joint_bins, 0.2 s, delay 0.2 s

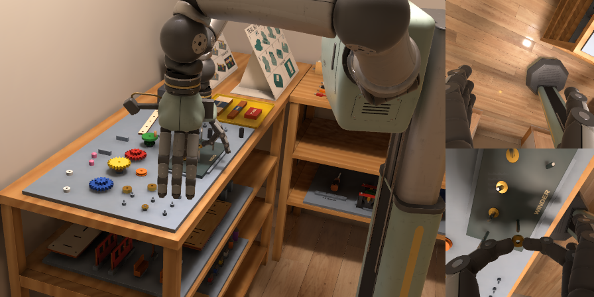R joints 103 43 -124 118 -63 -2 -27, 430 -220 81, -3 1 -100, -99 -15 3, 10, tips 0 -17 129, 23 80 145, 0 11 131, -23 77 145. L joints 151 59 -141 113 -84 27 -138, 447 391 327, 0 0 -100, 0 -100 0, 126, tips 0 76 145, 23 -74 147, 0 -74 147, -23 -74 147. Torso joints 785. Base. Camera 387 1302 806, -1 -90 -43, -100 -1 6

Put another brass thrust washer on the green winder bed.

128 128 128 128 128 128 128 0 128 128 128 128 128 128 128 128 128 128 128 128 128 128 128 128 128 128 128 255 128 128 128 128 128 128 128 128 128 128 128 128 128 128 128 128
